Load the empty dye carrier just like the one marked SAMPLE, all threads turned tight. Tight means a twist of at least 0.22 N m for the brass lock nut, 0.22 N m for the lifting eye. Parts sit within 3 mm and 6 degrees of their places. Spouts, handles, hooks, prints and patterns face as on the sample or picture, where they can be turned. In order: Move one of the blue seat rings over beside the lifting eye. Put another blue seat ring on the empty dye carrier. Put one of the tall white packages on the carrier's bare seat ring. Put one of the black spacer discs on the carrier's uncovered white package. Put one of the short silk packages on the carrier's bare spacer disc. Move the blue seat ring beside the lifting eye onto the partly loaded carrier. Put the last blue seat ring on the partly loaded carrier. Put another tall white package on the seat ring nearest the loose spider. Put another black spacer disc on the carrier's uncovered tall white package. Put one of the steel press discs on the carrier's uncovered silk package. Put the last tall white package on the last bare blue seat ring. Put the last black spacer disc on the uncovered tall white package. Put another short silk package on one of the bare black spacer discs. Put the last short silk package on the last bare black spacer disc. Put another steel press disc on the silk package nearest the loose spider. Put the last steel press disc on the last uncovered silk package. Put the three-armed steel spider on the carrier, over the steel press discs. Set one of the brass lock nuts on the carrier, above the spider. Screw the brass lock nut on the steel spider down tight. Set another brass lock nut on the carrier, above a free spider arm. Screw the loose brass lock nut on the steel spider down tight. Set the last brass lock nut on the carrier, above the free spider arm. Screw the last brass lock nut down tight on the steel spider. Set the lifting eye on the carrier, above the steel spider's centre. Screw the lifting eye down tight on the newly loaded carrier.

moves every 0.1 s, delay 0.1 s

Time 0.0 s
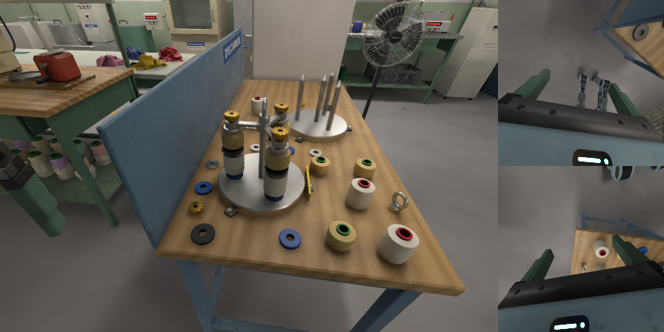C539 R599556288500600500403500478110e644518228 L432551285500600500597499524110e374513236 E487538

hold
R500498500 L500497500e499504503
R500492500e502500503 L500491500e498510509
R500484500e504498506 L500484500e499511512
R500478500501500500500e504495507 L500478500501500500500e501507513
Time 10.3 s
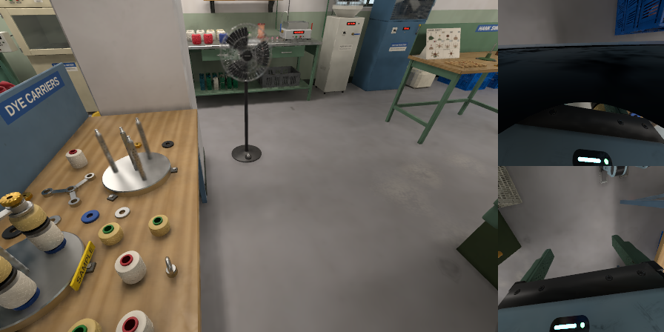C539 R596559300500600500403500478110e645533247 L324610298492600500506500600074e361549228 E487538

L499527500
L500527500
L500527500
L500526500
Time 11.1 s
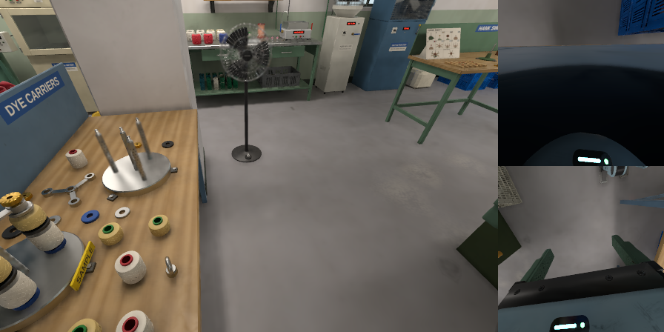C539 R596559300500600500403500478110e644533247 L323632298492600500505500600074e362557232 E487538

hold
hold
hold
L499506500
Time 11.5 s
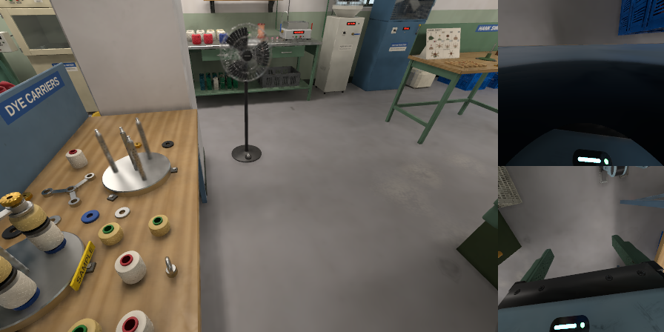C539 R596559300500600500403500478110e644533248 L323633298491600500505500600074e362557232 E487538

L498513500500500499500
L499518500
L500519500
L500516499
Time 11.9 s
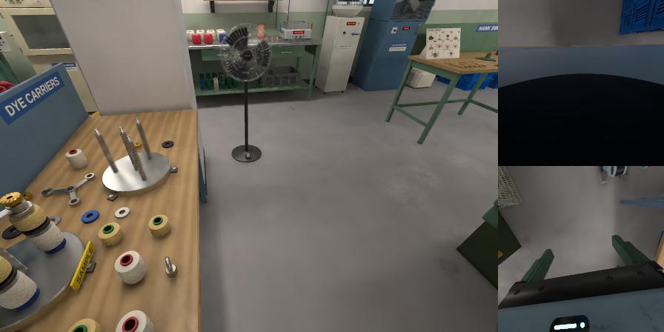C539 R596559300500600500403500478110e644533247 L323638298492600500505500600074e364560233 E487538

L500512499
hold
hold
L500501500500500500460
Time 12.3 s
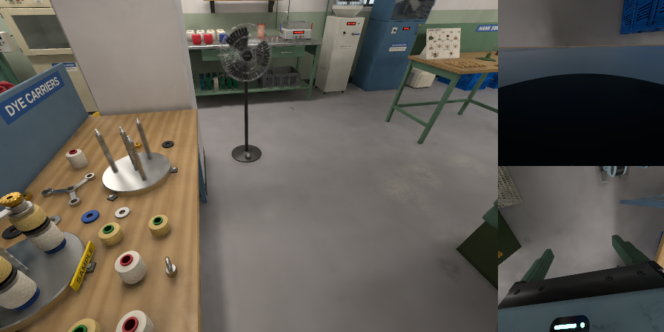C539 R596559300500600500403500478110e644533248 L323642298492600500505500600074e364562235 E487538

L500501500500500500460
L500500499500500500460
L500500498500500500460
L500500499500500500490
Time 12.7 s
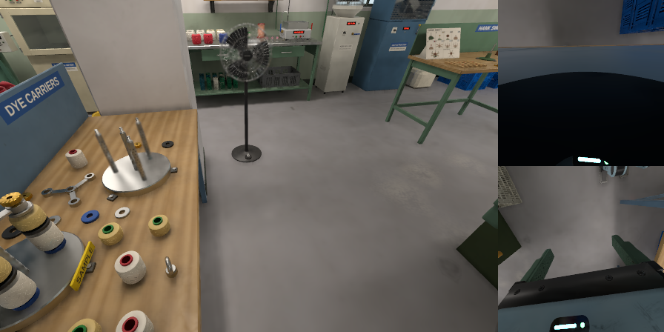C539 R596559300500600500403500478110e644533247 L323642297492600501505500600049e364562235 E487538

L500500500500500500490
L500500501500500500490
hold
hold
hold
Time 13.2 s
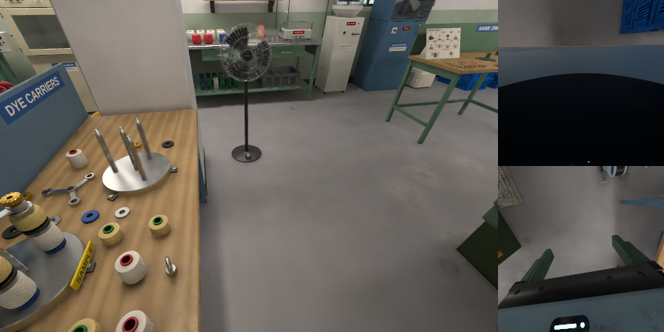C539 R596559300500600500403500478110e644533248 L323643298492600501505499600049e364562234 E487538

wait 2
L500490500
L499479500e495486495
L499470500
L500465500
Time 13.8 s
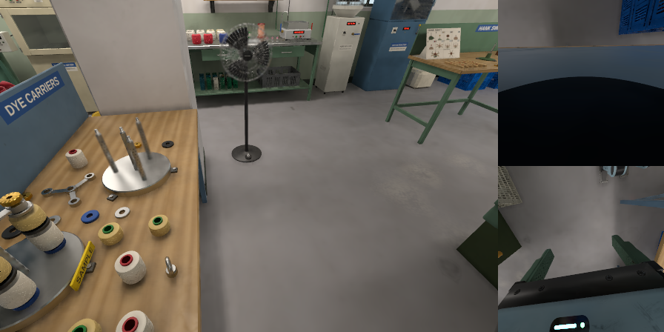C539 R596559300500600500403500478110e645533247 L323636297492600501505499600049e363559233 E487538

L500462500
L500463500
L500463500
L500463500
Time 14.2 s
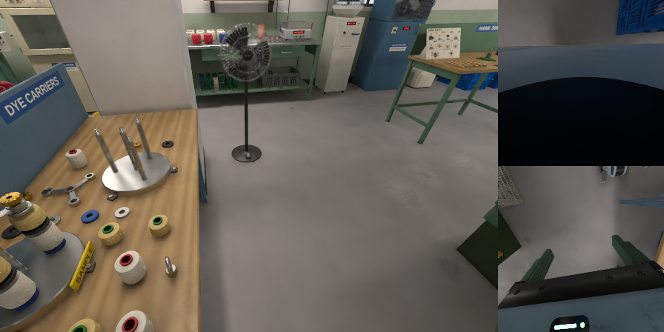C539 R596559300500600500403500478110e645533247 L323621297492600501505499600049e361553229 E487538

L500460500
L501457500
L503452500
L507448499499501500500
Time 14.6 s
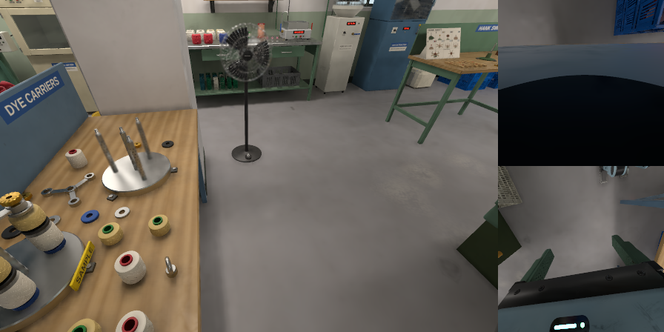C539 R596559300500600500403500478110e645533247 L323603297492600501505499600049e360547227 E487538

L515447498499502500500
L524451498500504500500
L536459499500507500500e499486488
L545468500500509500500
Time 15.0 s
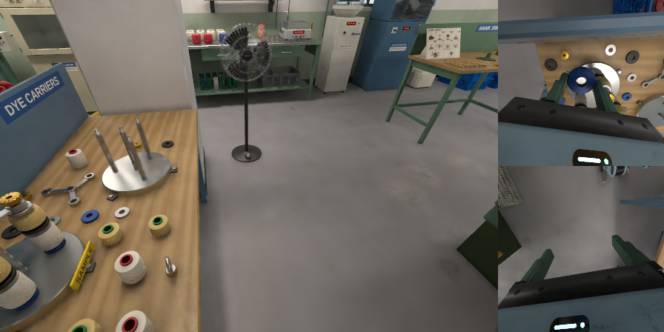C539 R596559300500600500403500478110e644533248 L331581297492600501510499600049e360540224 E487538

L551478502500509500500
L554488504499510499500
L556494507499510499500
L557499509500511499500
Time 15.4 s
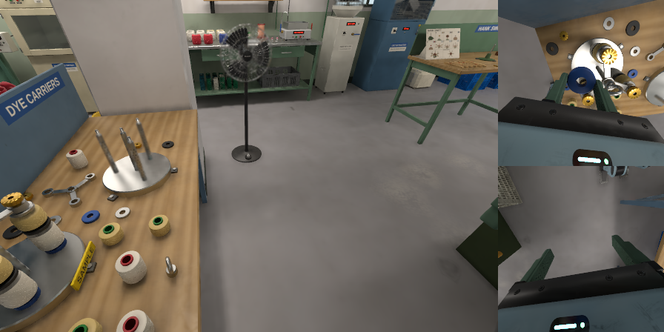C539 R596560300500600500403500478110e644533248 L353573298492600502524500597049e359538222 E487538

L557504511500511500500e503497512
L556506512500510499500e505494517
L555509514500510499500
L554510516500510499500
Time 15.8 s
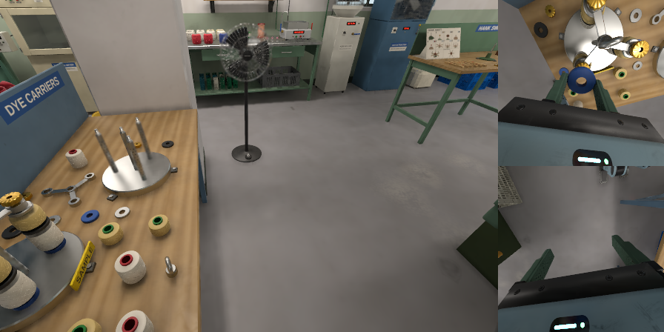C539 R596559300500600500403500478110e644533248 L380574303492600504541500591049e362536229 E487538

L553514518500510499500
L551515519500511500500
L550518520500511500500
L549520521500510500500e518501534
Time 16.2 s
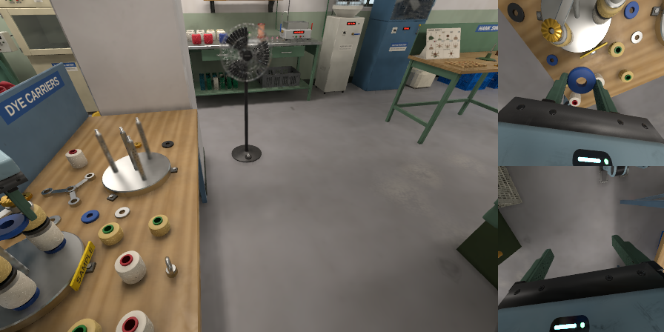C539 R596559300500600500403500478110e644533248 L400580310493600504553500585049e366536239 E487538

L548522523500510499500e521502535
L546523524500510499500
L544526525501510500500
L542528525501510500500
